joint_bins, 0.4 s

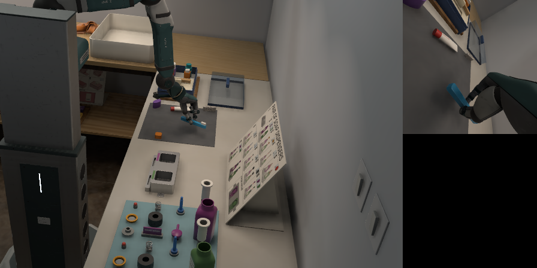R joints 63 74 100 -37 -37, 299 -495 59, -23 -34 -91, 82 -57 0, 3, tips 16 32 124, 16 56 126, 7 45 62. Torso joints 839. Base. Camera -1446 -551 1026, 86 1 -51, 6 -99 10

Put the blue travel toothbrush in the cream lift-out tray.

128 126 130 128 128 0 128 128 128 128 128 128 128 128 128 128 128 128 128
